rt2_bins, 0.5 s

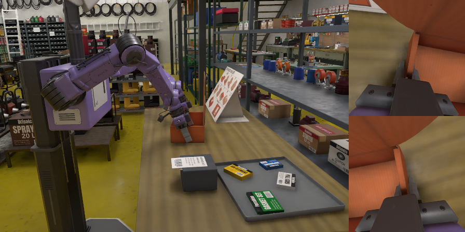R 513 19 21, 36 -1 -93, -3 -100 0, 13. L 522 254 24, 38 0 -93, -3 -100 -1, 14. Base. Camera 527 -1191 486, -6 96 -28, 100 5 -3

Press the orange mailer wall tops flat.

0 128 128 128 128 128 128 244 128 130 122 132 127 128 223 128 128 128
